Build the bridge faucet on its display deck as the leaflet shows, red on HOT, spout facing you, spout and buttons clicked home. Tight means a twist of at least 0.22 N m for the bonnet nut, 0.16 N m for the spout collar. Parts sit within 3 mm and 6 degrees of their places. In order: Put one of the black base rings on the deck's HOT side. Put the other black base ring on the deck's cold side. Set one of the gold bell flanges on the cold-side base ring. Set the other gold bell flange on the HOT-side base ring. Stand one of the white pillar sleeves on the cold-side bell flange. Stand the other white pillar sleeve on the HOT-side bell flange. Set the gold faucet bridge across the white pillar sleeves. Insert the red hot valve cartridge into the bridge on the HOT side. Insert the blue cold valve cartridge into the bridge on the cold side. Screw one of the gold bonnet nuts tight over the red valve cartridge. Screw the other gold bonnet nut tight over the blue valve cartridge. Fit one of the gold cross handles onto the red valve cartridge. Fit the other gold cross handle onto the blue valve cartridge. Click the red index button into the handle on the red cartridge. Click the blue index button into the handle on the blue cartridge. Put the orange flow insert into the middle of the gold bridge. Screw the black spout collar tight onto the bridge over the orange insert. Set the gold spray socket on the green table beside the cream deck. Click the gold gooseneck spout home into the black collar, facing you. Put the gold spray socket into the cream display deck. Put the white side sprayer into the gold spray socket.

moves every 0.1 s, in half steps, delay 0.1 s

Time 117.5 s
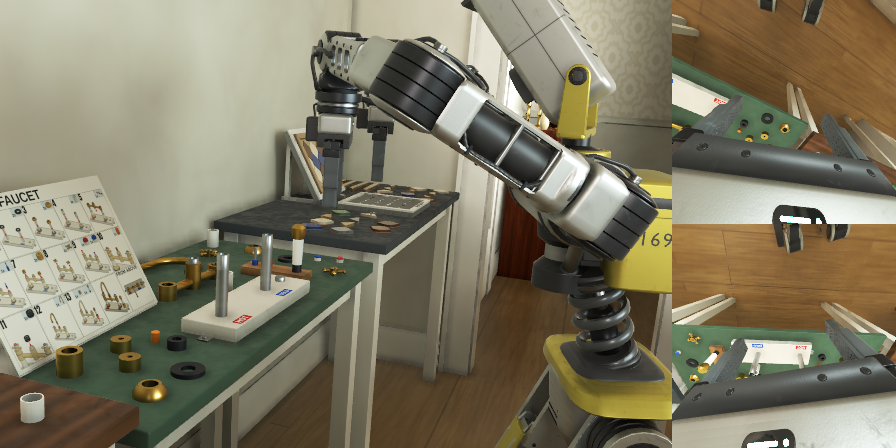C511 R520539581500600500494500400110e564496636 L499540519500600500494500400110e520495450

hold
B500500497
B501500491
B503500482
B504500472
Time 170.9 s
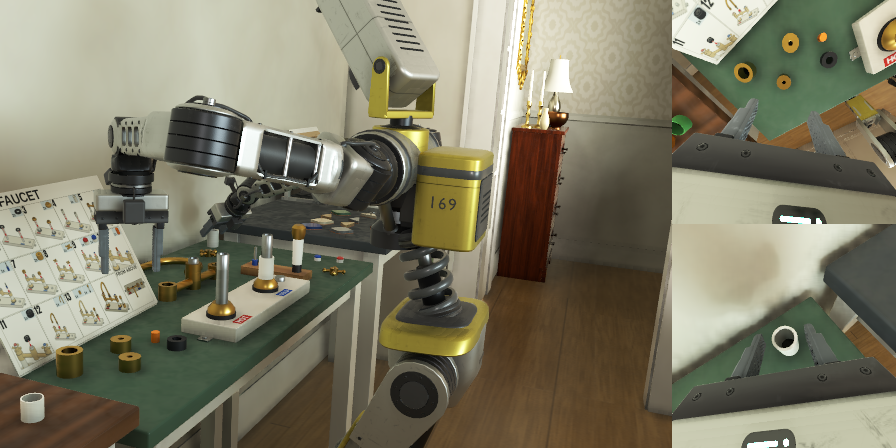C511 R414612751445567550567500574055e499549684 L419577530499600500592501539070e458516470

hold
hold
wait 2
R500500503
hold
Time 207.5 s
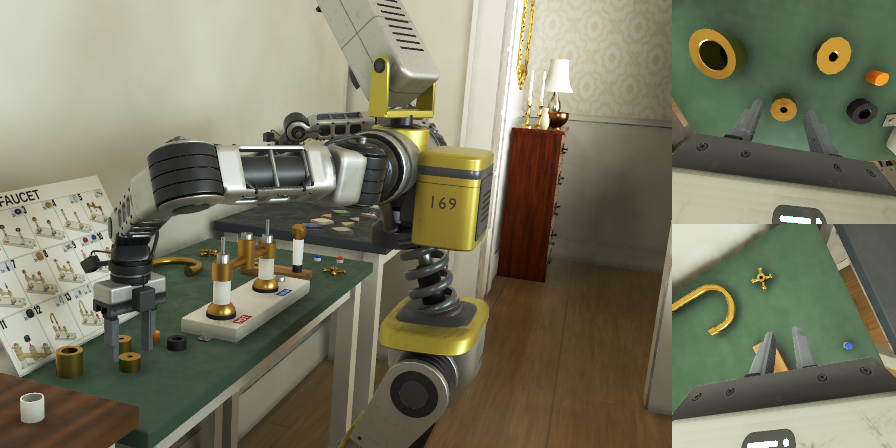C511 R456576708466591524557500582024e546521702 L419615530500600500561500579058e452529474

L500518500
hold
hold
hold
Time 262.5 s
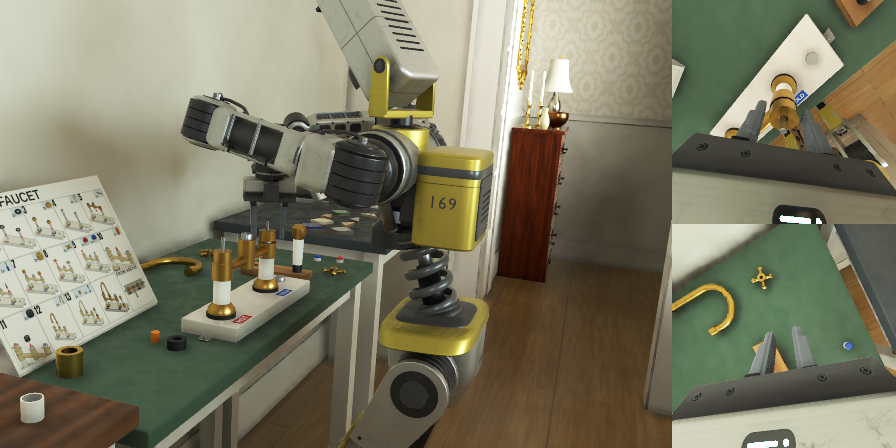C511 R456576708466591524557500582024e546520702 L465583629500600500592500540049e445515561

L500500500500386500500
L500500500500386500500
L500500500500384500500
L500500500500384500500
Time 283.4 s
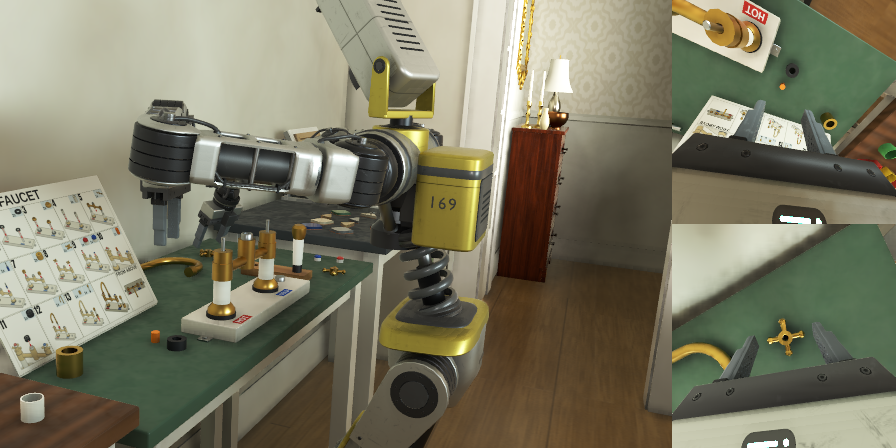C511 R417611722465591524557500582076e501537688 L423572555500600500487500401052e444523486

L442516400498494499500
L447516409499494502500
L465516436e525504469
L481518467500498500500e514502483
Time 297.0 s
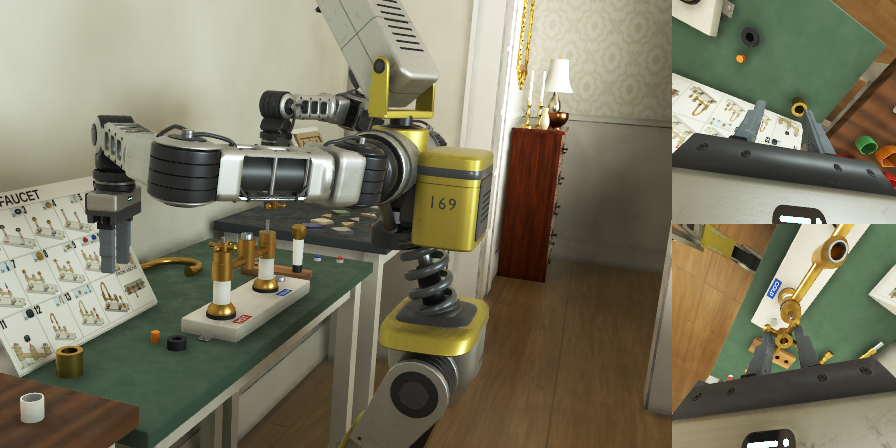C511 R466566630500600500410501457030e506514690 L411577534500600500491500400052e451526475

hold
R498500499
hold
hold
R500514500
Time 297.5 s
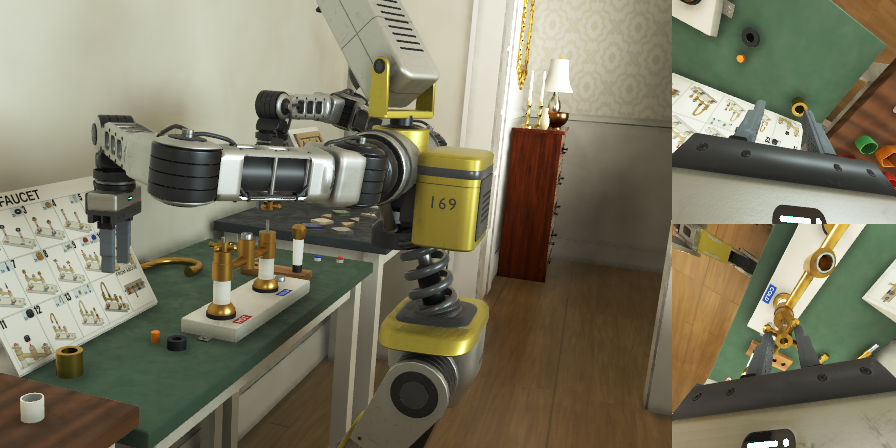C511 R465566629500600500410500457030e505514689 L411577535500600500491500400052e451526475

R500530500
R500532500
R500528500
R500530500
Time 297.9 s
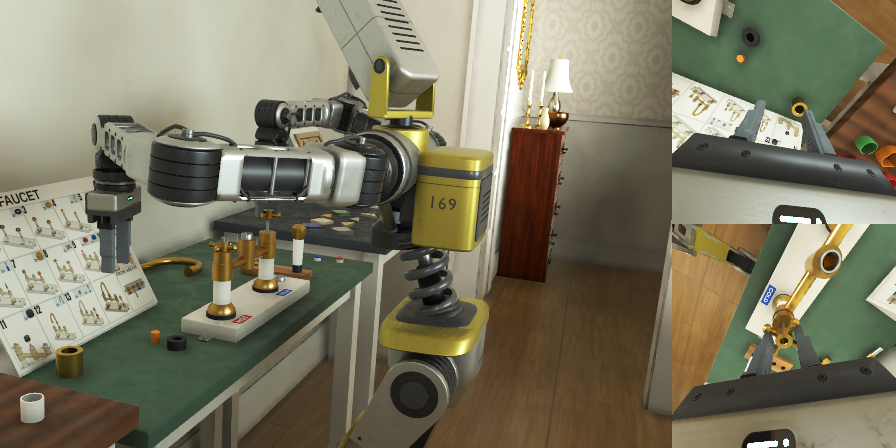C511 R465572629500600500410500457030e505517689 L411577535500600500491500400052e451526475

R500534500
R500530500
R500520500
R500510500
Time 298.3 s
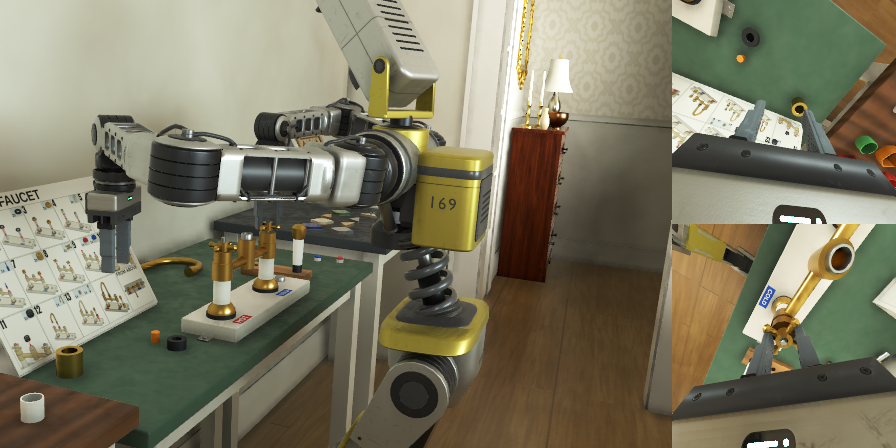C511 R465578629500600500410500457030e504520690 L411577535500600500491500400052e451526475

hold
hold
R500502500500502500517
hold
hold
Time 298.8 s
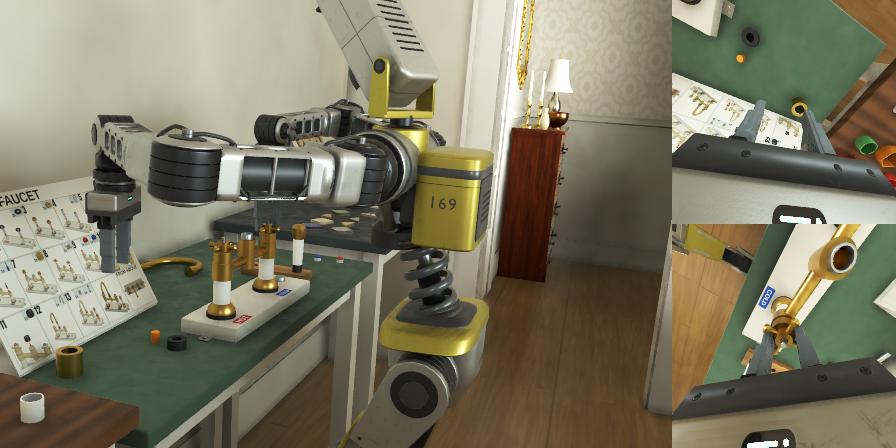C511 R465579629500600500409500458030e504520690 L411577534500600500491500400052e451526475

hold
hold
hold
R500500500
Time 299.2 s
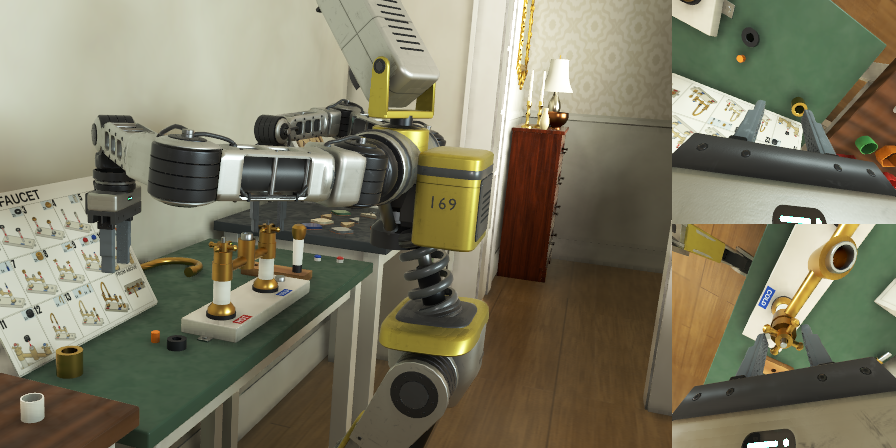C511 R465579629500600500409500458047e504521690 L411577535500600500491500400052e451526475

hold
R500490500
R500476500
R506454512500504500500e516474505
R515434533500510500500e539464516
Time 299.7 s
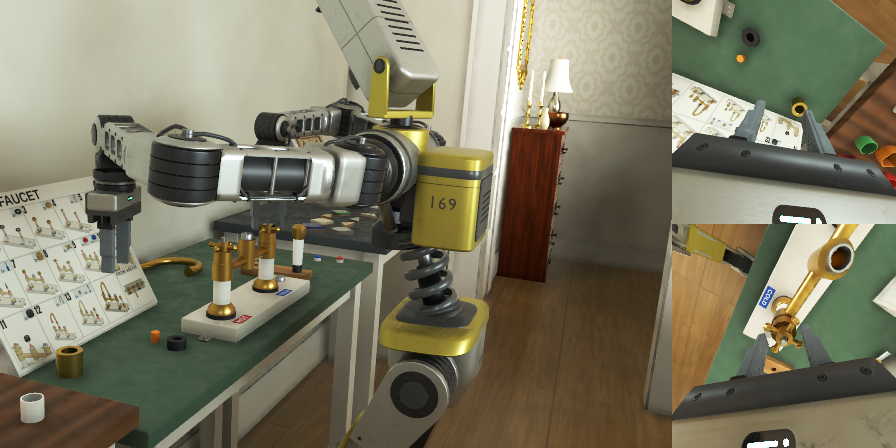C511 R465575629500600500409500458047e505518690 L411577535500600500491500400052e451526475

R525444561500516500500
R538482590500520500500
R547514607500520500500
R548526613501520498500
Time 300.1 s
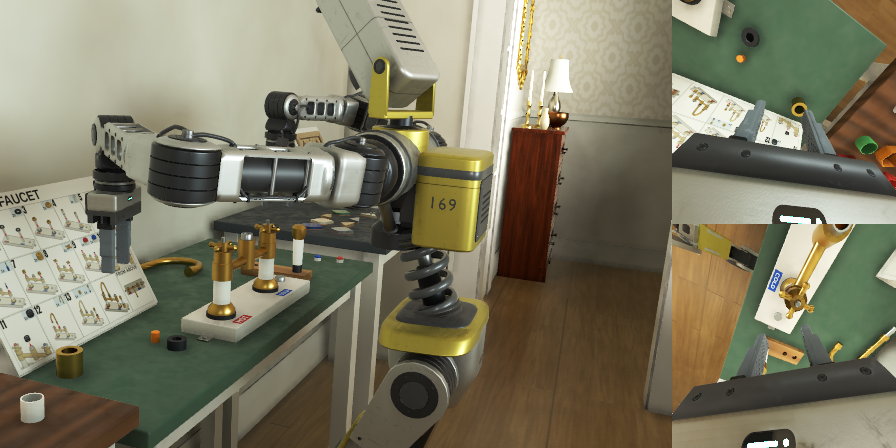C511 R472567644499600500405499470047e524518699 L411577534500600500491500400052e451526475

R548526613501522498500
R547526610501522498500
R547526610500520500500
R548528613500520500500
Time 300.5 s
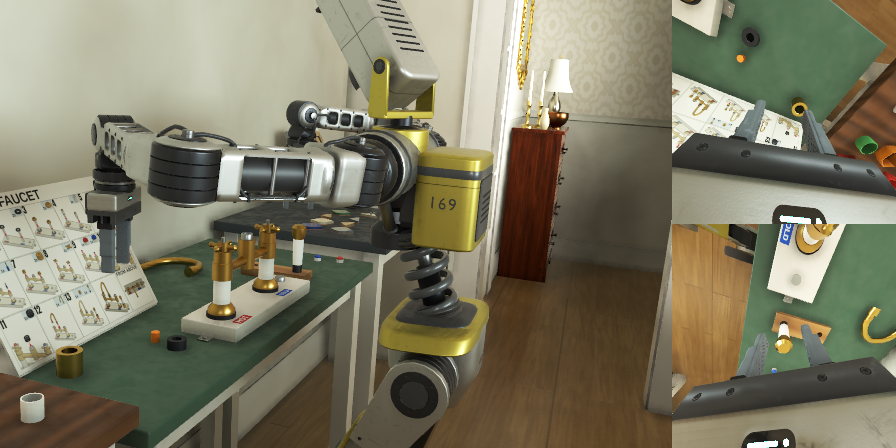C511 R482573668500600500401500485047e549526703 L411577535500600500491500400052e451526475

R548526613501522498500
R547526610501522498500
R547526610503520500500
R546526612502520501500
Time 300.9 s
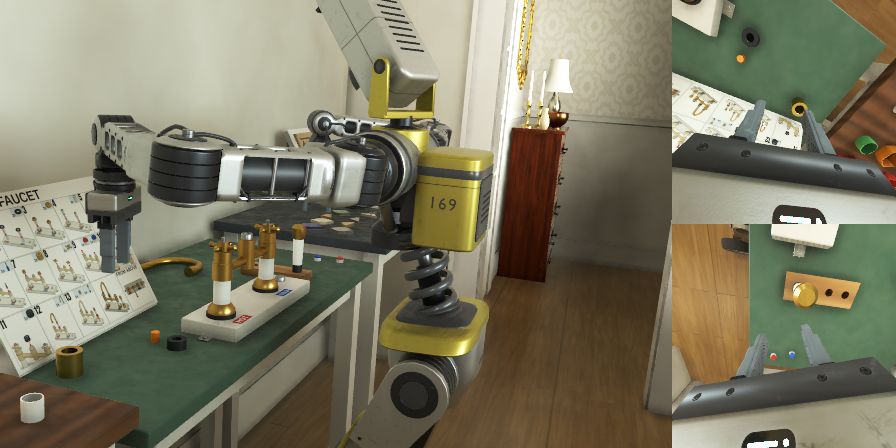C511 R493579693500600499400500501047e566530700 L411577535500600500491500400052e451526475

R546528612500522500500
R546534609500522500500
R541550599503522500500
R534574582503522500500
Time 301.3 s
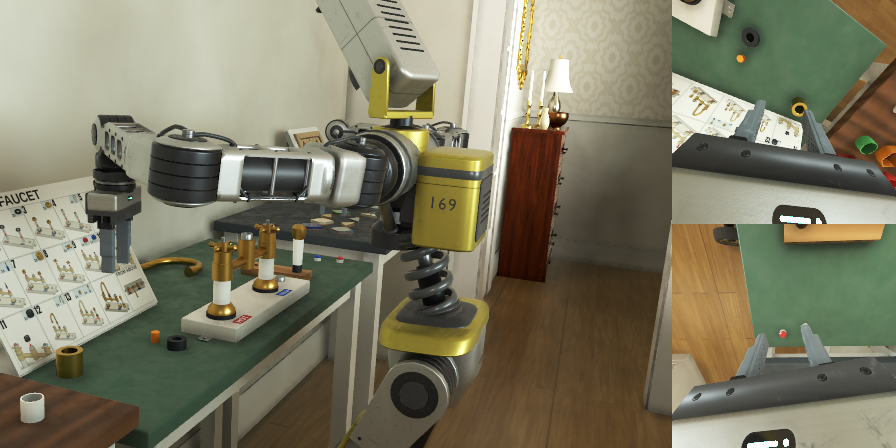C511 R503586717500600499401500517047e573531697 L411577535500600500491500400052e451526475

R523594557501520498500
R512604530500518500500
R502592510502514501500
R499564502502508501500
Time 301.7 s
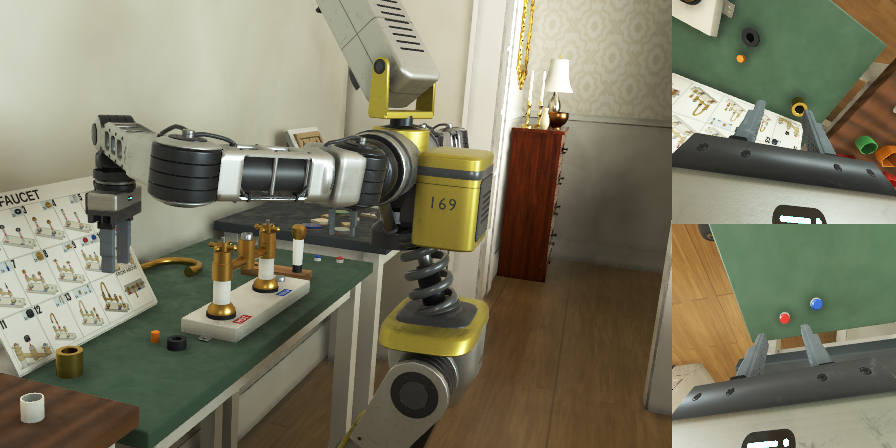C511 R508606727500600499405501531047e571532698 L411577535500600500491500400052e451526475

R498536499502504501500
hold
R498502499
hold
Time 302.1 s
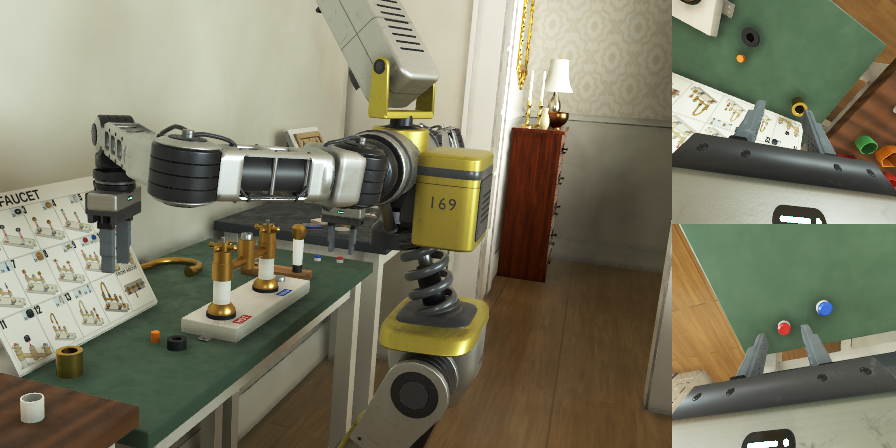C511 R508613727500600500406500534047e569532699 L411577535500600500491500400052e451526475

hold
hold
R500512500500500500494
R500524500
R501528498
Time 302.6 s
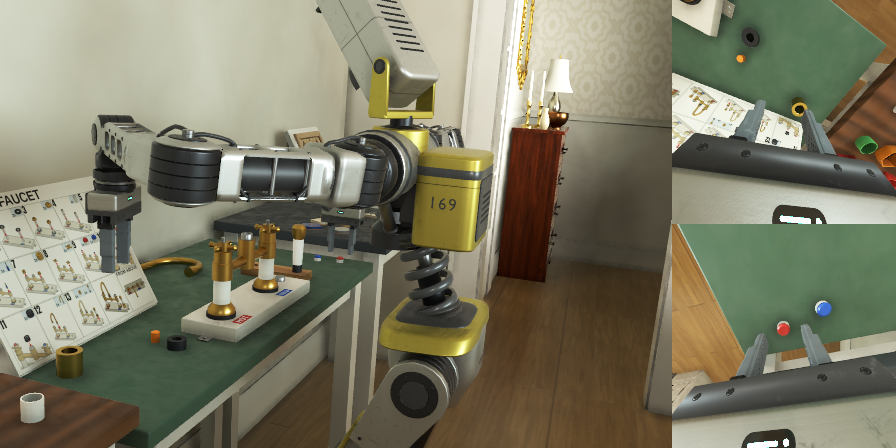C511 R508614727500600500406500534041e568532699 L411577534500600500491500400052e451526475

R500524500
R502514501
R500504500
hold
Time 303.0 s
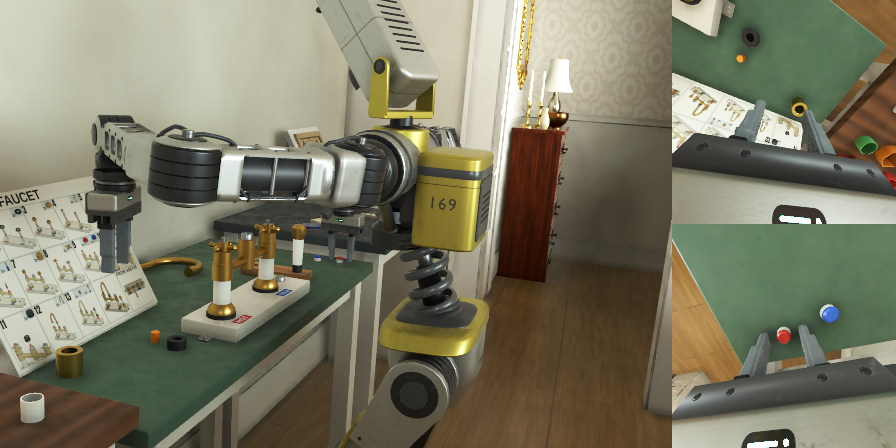C511 R508619727500600500406500534041e567533700 L411577535500600500491500400052e451526475

hold
R500500500500500500460
hold
hold
hold
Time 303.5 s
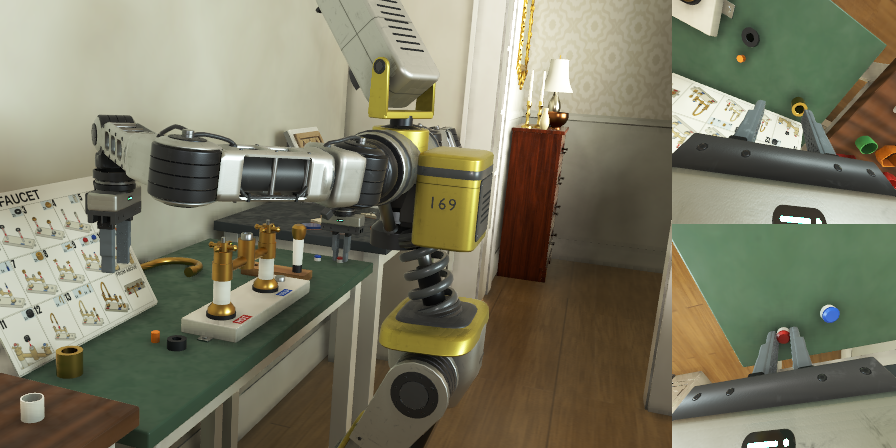C511 R508619727500600500406500534018e567533699 L411577535500600500491500400052e451526475

R500498500
R500482500
R500460500
R498428499
R497400495
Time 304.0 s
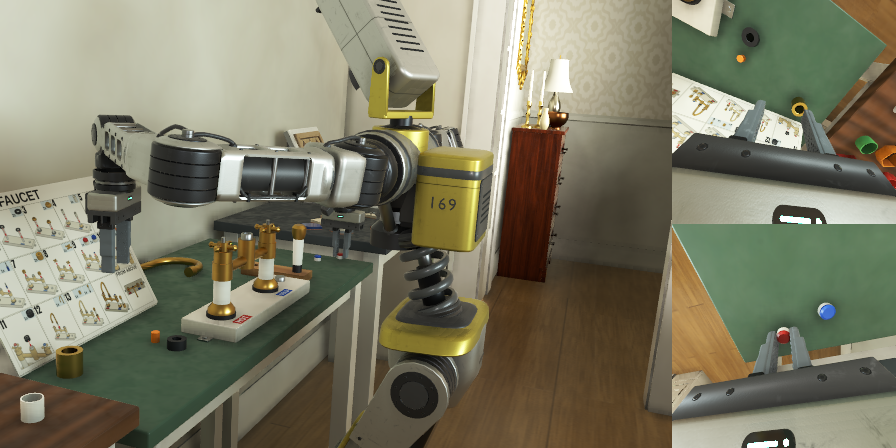C511 R508613727500600500406500534018e570532699 L411577535500600500491500400052e451526475

R490388474
R480392451498500499500
R467416422
R458444399
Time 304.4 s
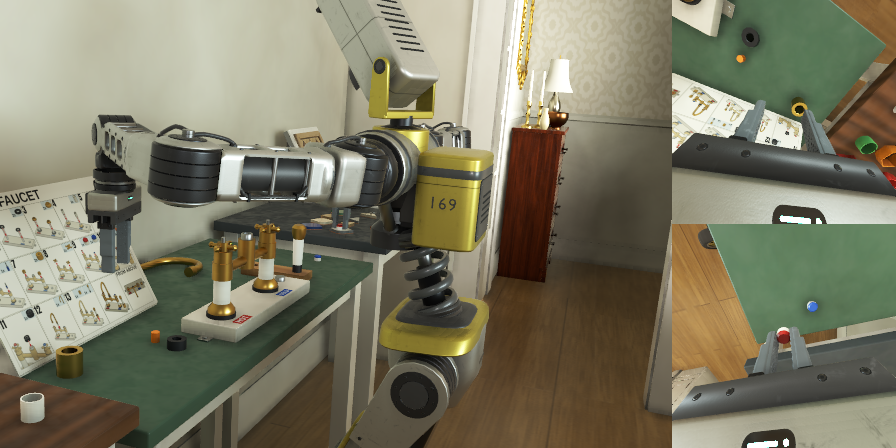C511 R505589720500600500406499534018e573531697 L411577534500600500491500400052e451526475

R453462386
R452470381
R453474380
R452476381
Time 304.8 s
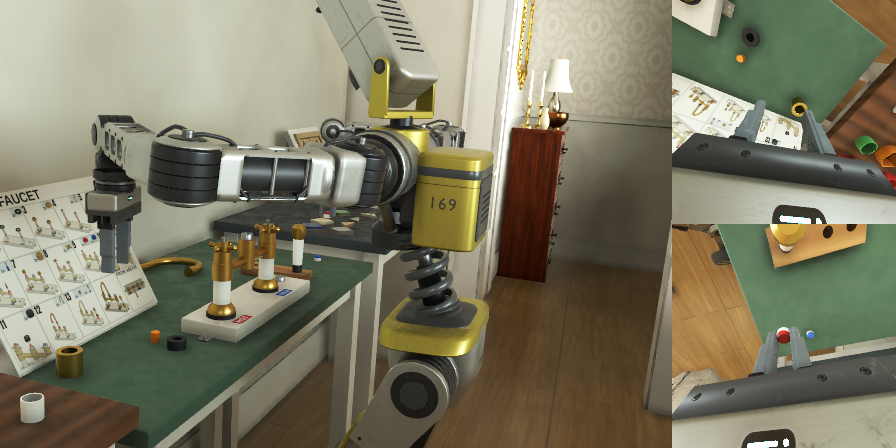C511 R495581695500600501406500534018e565530700 L411577535500600500491500400052e451526475

R452476381e418490516 Le502500501
R453474383e404484510
R453472383e394480504
R453474383e381482494
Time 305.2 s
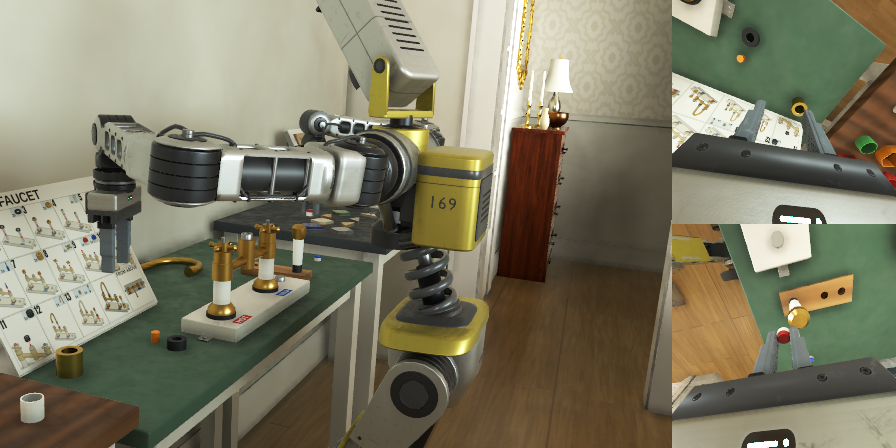C511 R484575670500600501406500533018e545528703 L411577535500600500491500400052e451526475

R450474383e377476483
R452476381
R453474383
R453472383
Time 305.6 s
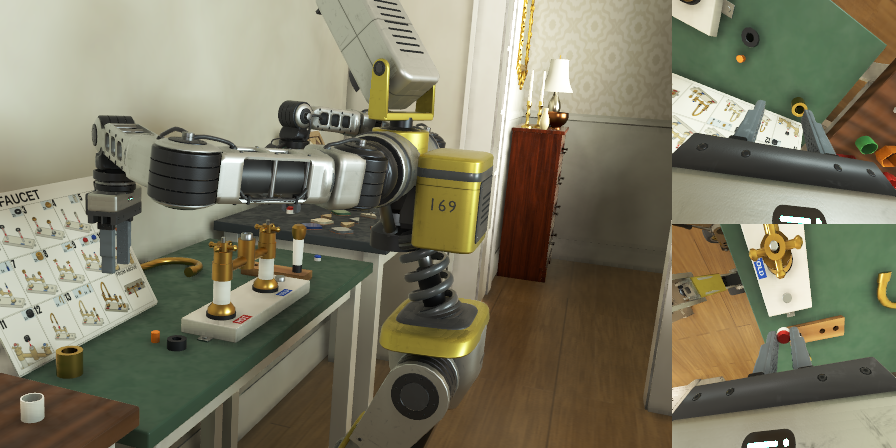C511 R474570644500600500406500534018e517522697 L411577535500600500491500400052e451527475

R452474381
R452474381
R452474381
R453474383
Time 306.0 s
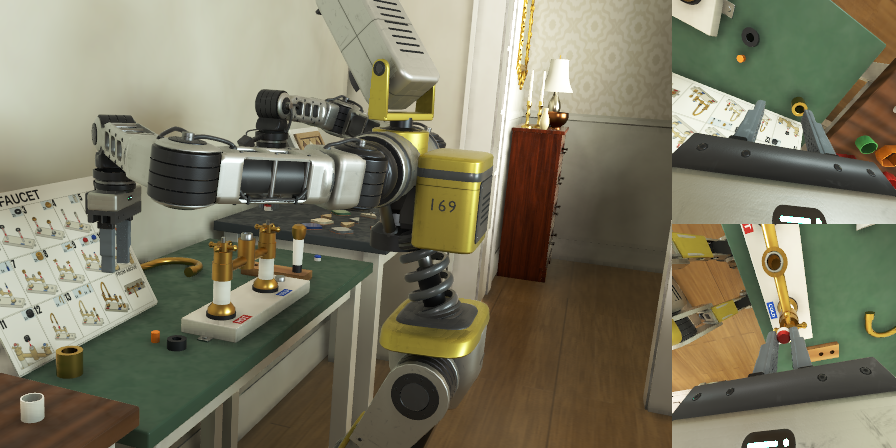C511 R463564619500600500406500534018e493517680 L411577535500600500491500400052e451527475

R452474384e426468397
R452476384
R456494392
R462516407
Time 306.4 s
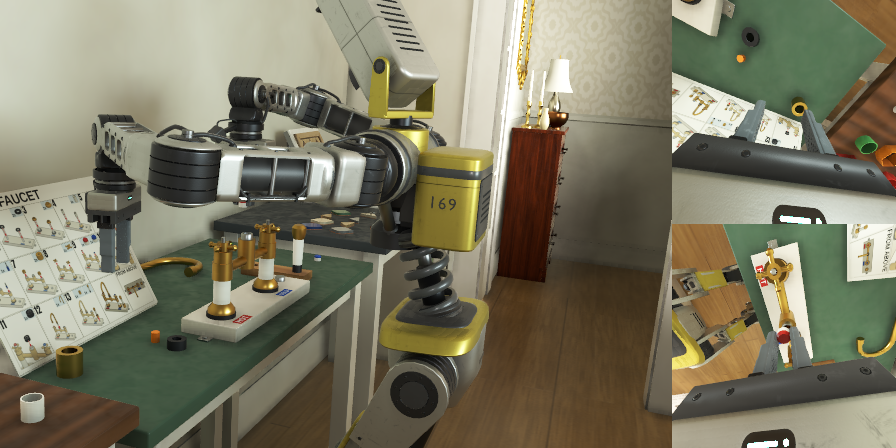C511 R453559594501600500406500534018e479512657 L411577534500600500491500400052e451526475

R475532444
R491536480
R497524497
R499510502500500500500
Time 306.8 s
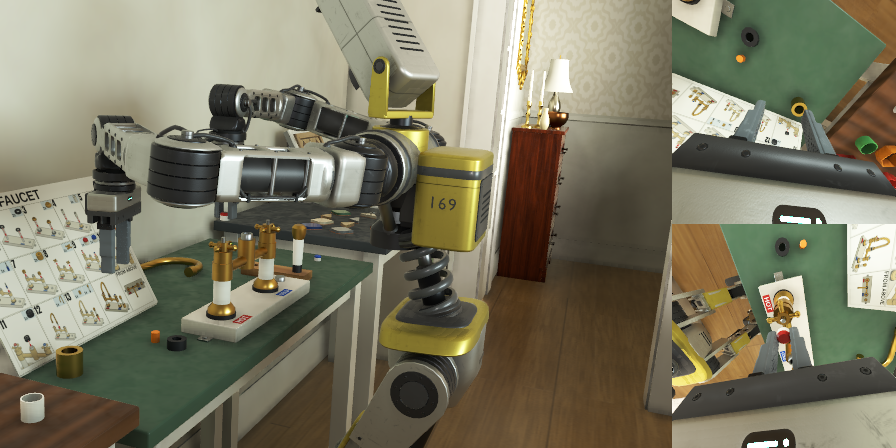C511 R449565583500600500406500534018e476514650 L411577535500600500491500400052e451526475

R499502502
hold
R499502502
R500512497
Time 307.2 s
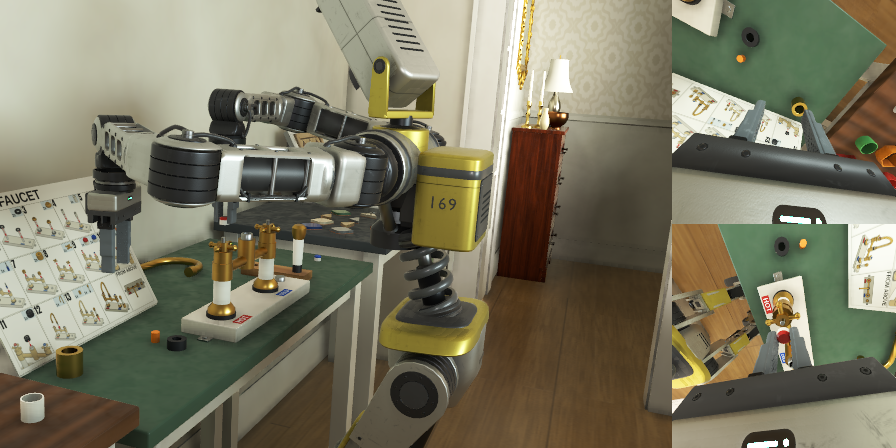C511 R449566583500600500406500534018e476515650 L411577535500600500491500400052e451526475

R499524494
R499528494
R498524496
R498520499
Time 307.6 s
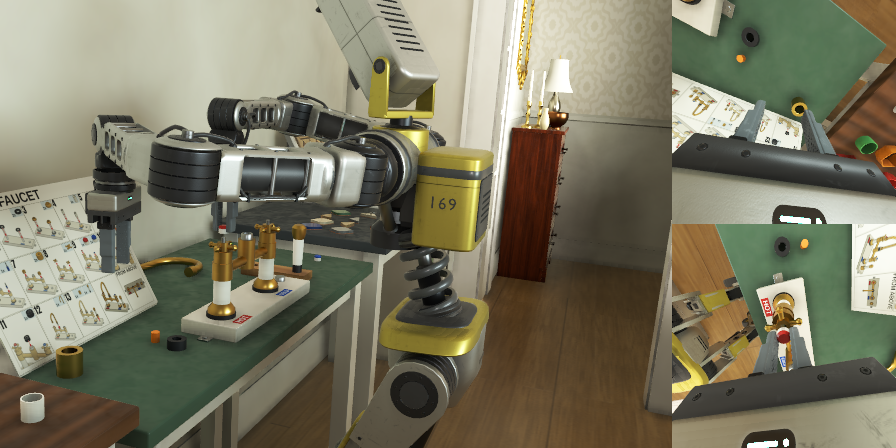C511 R449571582500600500406500534018e475517649 L411577535500600500491500400052e451526475

R500518500
R500518500
R500520500
R500518500
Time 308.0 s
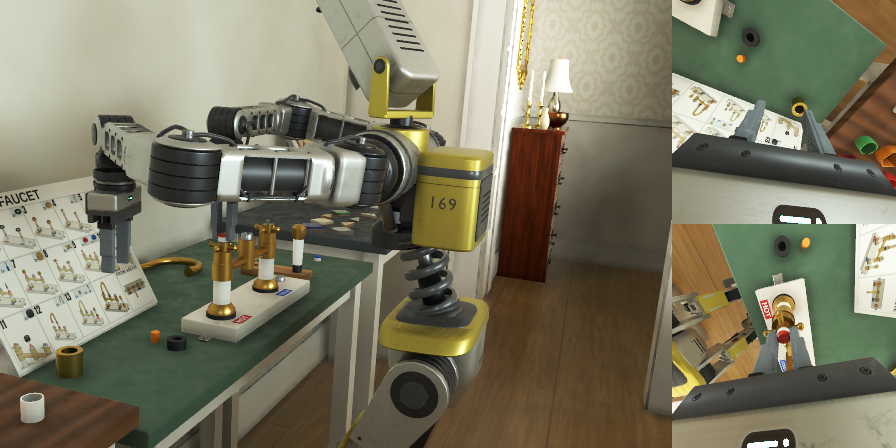C511 R448574582500600500406500534018e475519649 L412577535500600500491500400052e451526475

R500522500
R499522502
hold
R499514502
R499506502
R499504502
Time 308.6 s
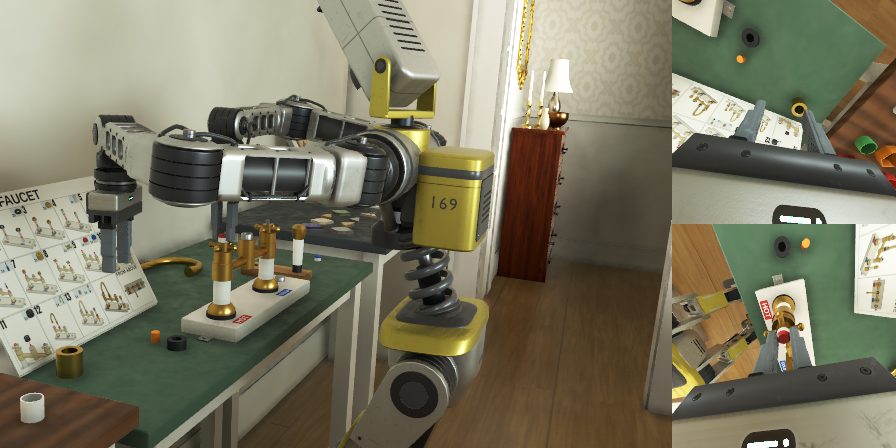C511 R449574582500600500406500534018e475519650 L412577534500600500491500400052e451527475

hold
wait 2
R499498502
R499492502
hold
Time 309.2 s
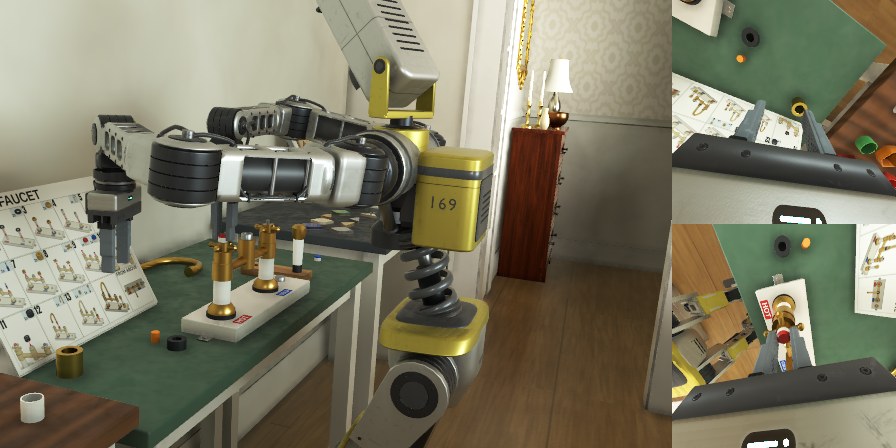C511 R448574582500600500406500534018e475519650 L411577534500600500491500400052e451527475

hold
R500496500
hold
R500500500
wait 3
R500500500500500500523
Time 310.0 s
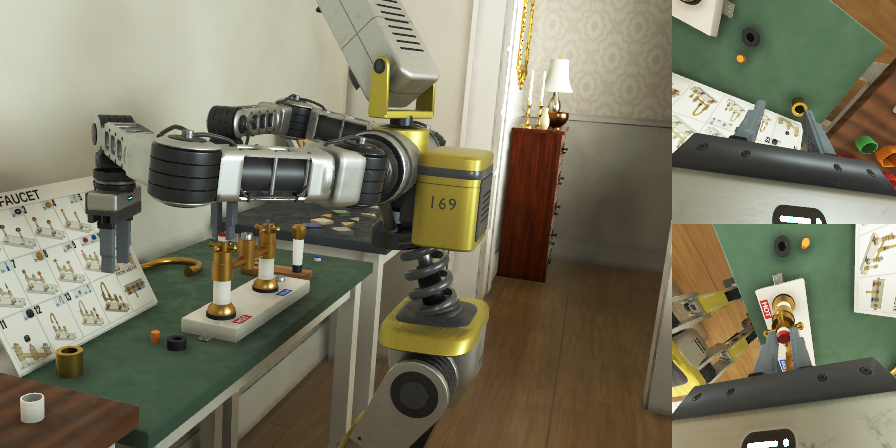C511 R448573582500600500406500534018e475519649 L411577535500600500491500400052e451526475

R500498500
R500496500
hold
R500498500
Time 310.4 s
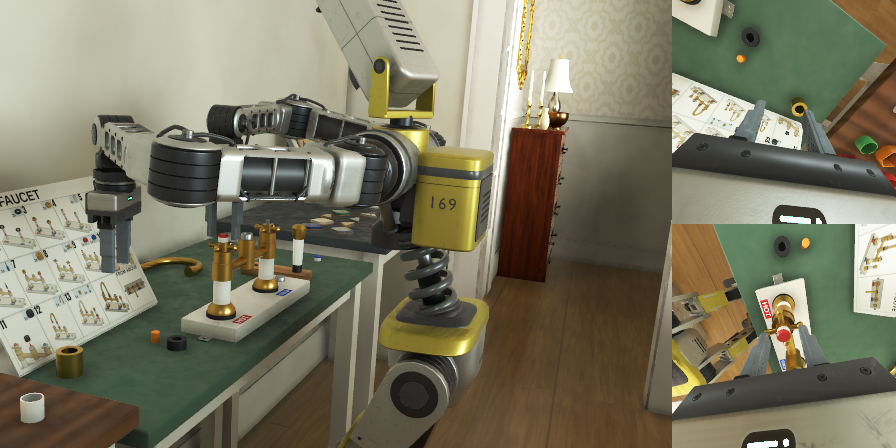C511 R448573582500600500406500534041e475518649 L411577535500600500491500400052e451526475

R500486500
R502470501
R507448521500502500500
R512432546500504500500
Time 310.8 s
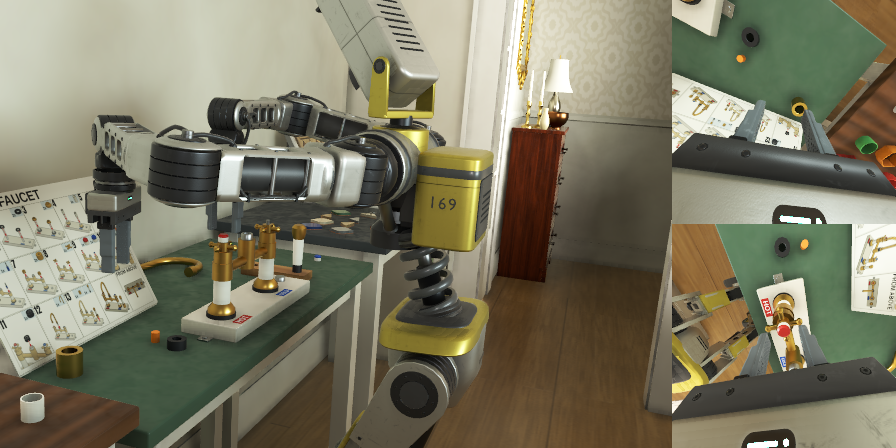C511 R449566584500600500406500534041e476515651 L411577534500600500491500400052e451526475

R521454579500504500500
R531492605500504500500
R536516618501506498500
R536524621501506498500
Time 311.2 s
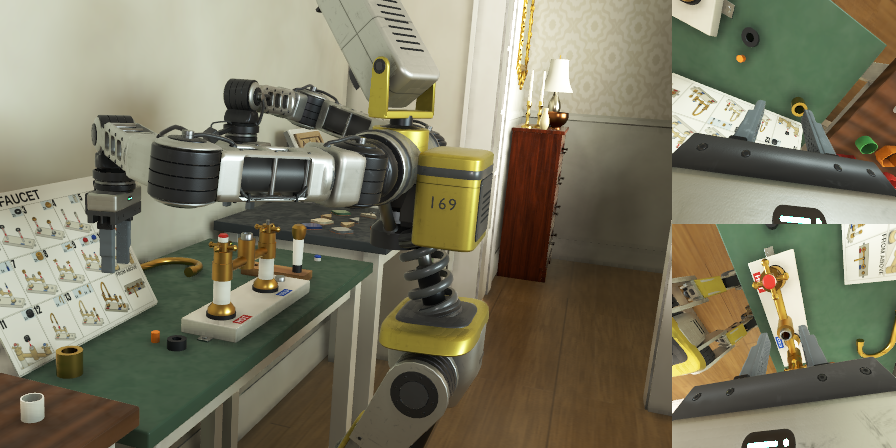C511 R455562605500600500407500538041e485514670 L411577535500600500491500400052e451526475

R536526621501506498500
R536526621500506500500
R537526620
R536526618501504498500e600522570
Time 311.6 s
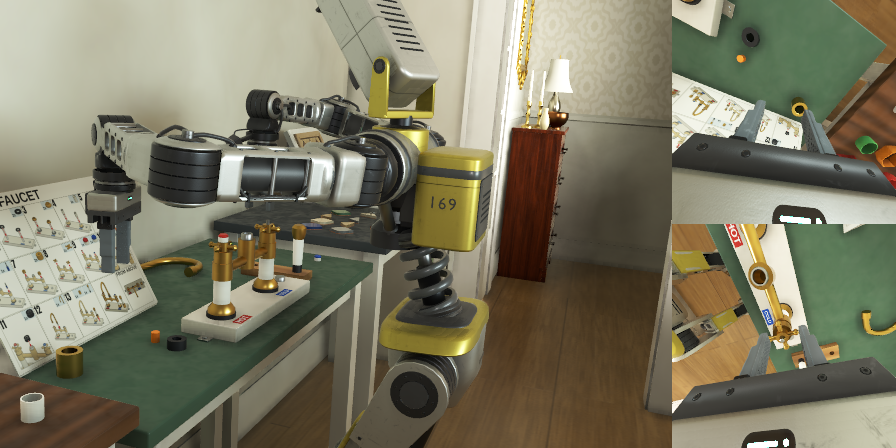C511 R463567631499600499409500541041e504520690 L411577535500600500491500400052e451526475

R534524620501506498500e604520558
R534524620501506498500e609518549
R534524620501506498500
R536522618500506500500
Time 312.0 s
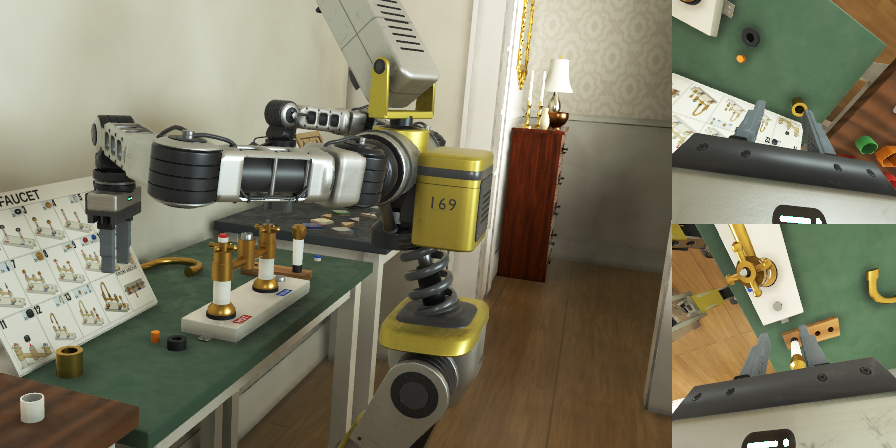C511 R471573657500600500411500545041e527525701 L411577535500600500491500400052e451527475

R536524618502506501500
R534524620503506500500
R534524620501504498500
R534524620500504500500
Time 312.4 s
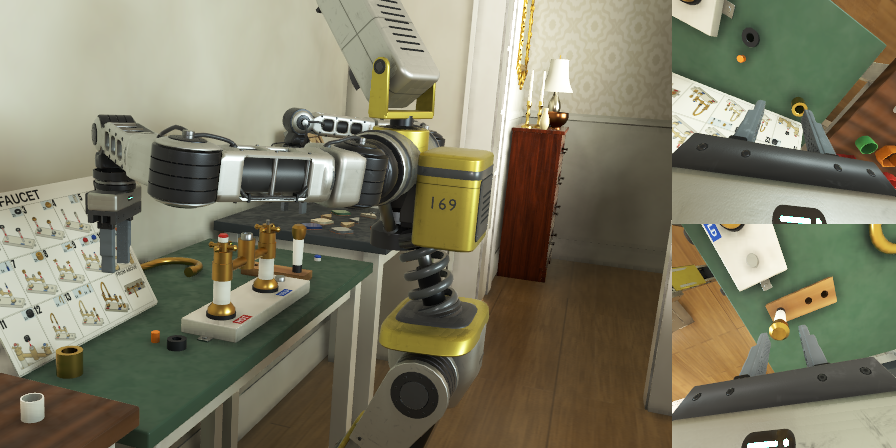C511 R479578683500600500413500549041e547529703 L411577535500600500491500400052e451527475

R534524620500506500500
R534524620503506500500
R536526618503506500500
R534532617500506500500
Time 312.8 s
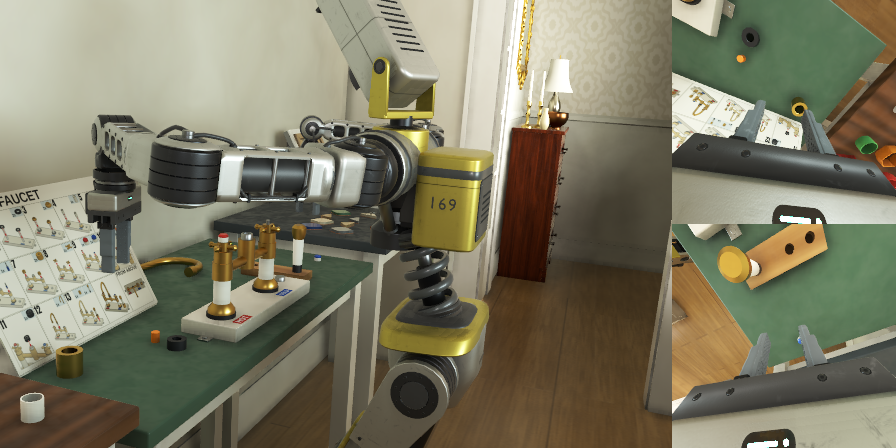C511 R486583709500600500415500553041e558531702 L411577534500600500491500400052e451527475

R530554603500504500500
R523578586502504501500
R516596557502504501500
R507606526500504500500
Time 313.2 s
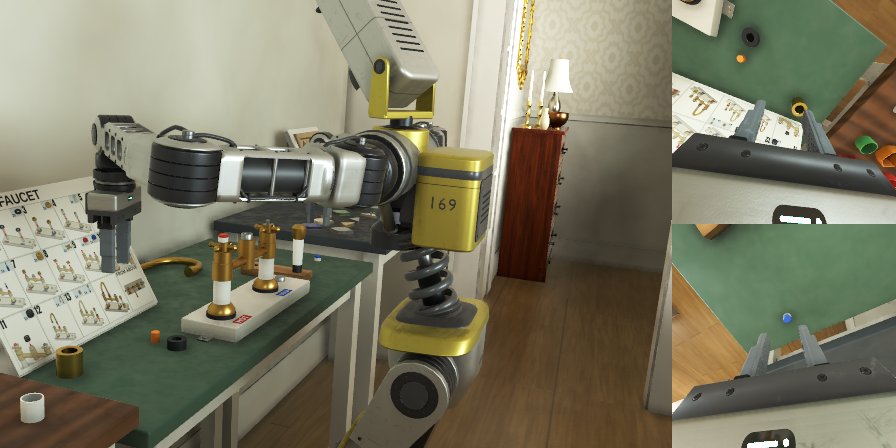C511 R492599727500600500417500556041e559533702 L411577535500600500491500400052e451527475

R499588507500504500500
R497558500e485506503
R498528499e490498502
R498510499
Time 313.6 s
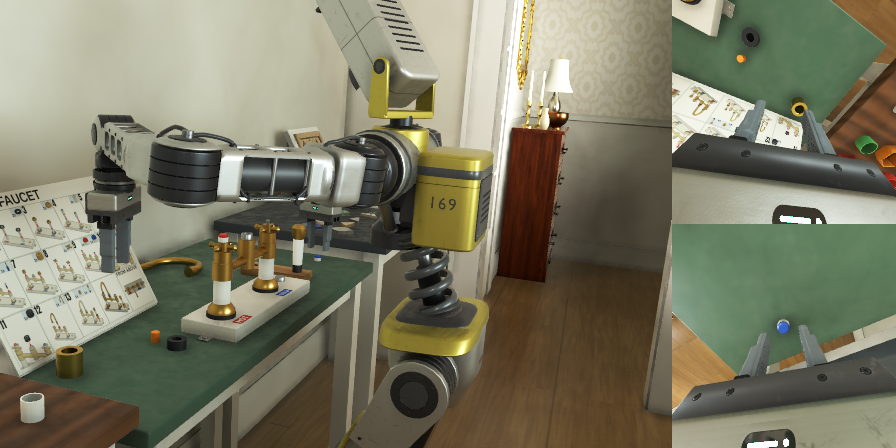C511 R492613728500600499418500557041e555534702 L411577535500600500491500400052e451526475

hold
hold
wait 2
R500512500
R503524500
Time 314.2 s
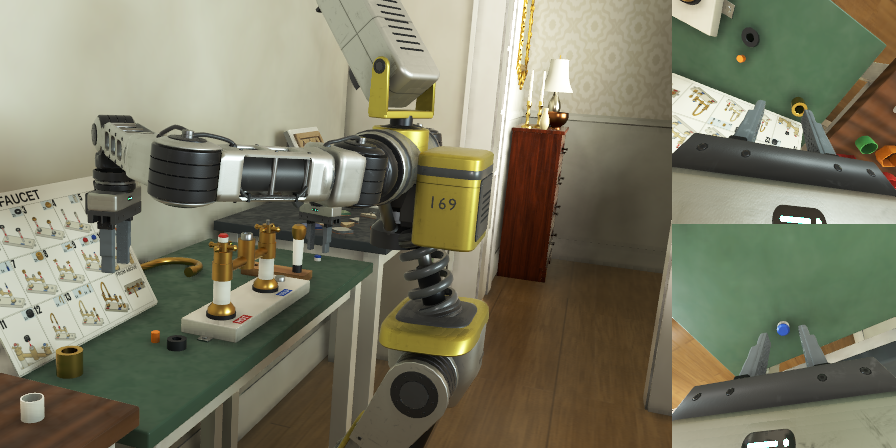C511 R492613728500600500418500557041e555534702 L411577535500600500491500400052e451526475

R503528500
R500524500
R500514500
hold
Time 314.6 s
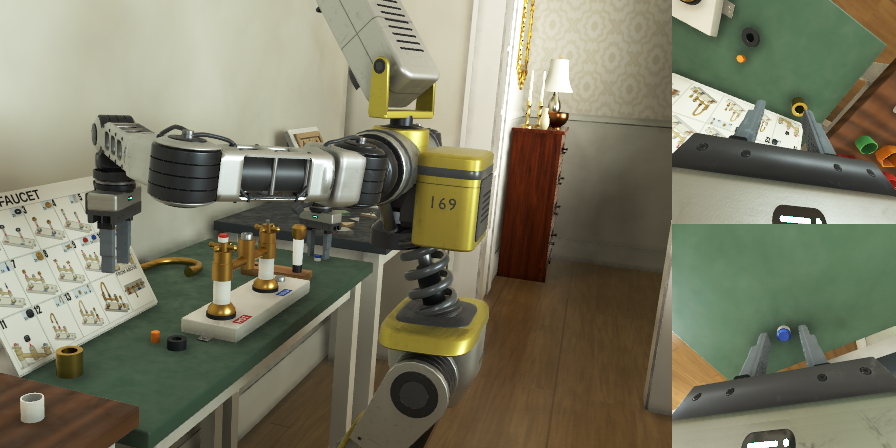C511 R492618728500600500418500557041e553535702 L411577535500600500491500400052e451526475

hold
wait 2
R500500500500500500460
hold
hold
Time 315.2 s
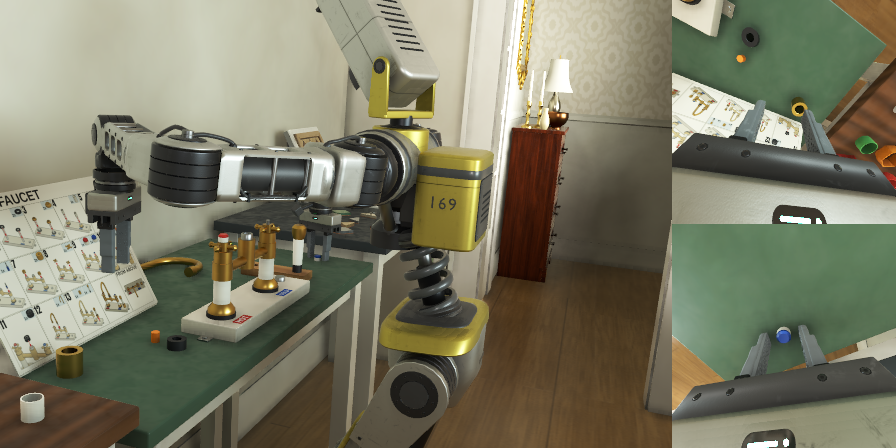C511 R493619728500600500418500557018e554535702 L411577535500600500491500400052e451526475

hold
R500492500
R500476500
R498446499
